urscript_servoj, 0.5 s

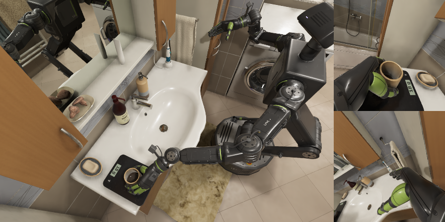R joints 53 44 -21 133 -122 79 -71, 457 -102 275, 26 88 -40, 94 -32 -11, 96, tips 15 -12 123, 21 106 124, 4 106 125, -13 107 122, -28 104 102. L joints 84 73 -102 53 -144 34 -38, 545 783 71, 79 19 -59, 21 -98 -3, 64, tips 15 -8 125, 21 -84 125, 4 -89 126, -13 -89 122, -28 -82 109. Torso joints 304. Camera 306 884 884, 26 -50 -83, -90 -44 -2
servoj([0.9175, 0.7730, -0.3700, 2.3267, -2.1350, 1.3723, -1.2452]) # right
rq_move(0) # right
set_thumb([0.015, -0.012, 0.123]) # right
set_index([0.021, 0.106, 0.124]) # right
set_middle([0.004, 0.106, 0.125]) # right
set_ring([-0.013, 0.107, 0.122]) # right
set_little([-0.028, 0.104, 0.102]) # right
servoj([1.4672, 1.2786, -1.7862, 0.9171, -2.5204, 0.5881, -0.6631]) # left
rq_move(86) # left
set_thumb([0.015, -0.008, 0.125]) # left
set_index([0.021, -0.084, 0.125]) # left
set_middle([0.004, -0.089, 0.126]) # left
set_ring([-0.013, -0.089, 0.122]) # left
set_little([-0.028, -0.082, 0.109]) # left
set_torso([0.304])

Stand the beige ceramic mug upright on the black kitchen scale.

rq_move(3) # left
set_thumb([0.015, 0.008, 0.124]) # left
set_index([0.021, -0.099, 0.125]) # left
set_middle([0.004, -0.103, 0.126]) # left
set_ring([-0.013, -0.102, 0.122]) # left
set_little([-0.028, -0.099, 0.105]) # left
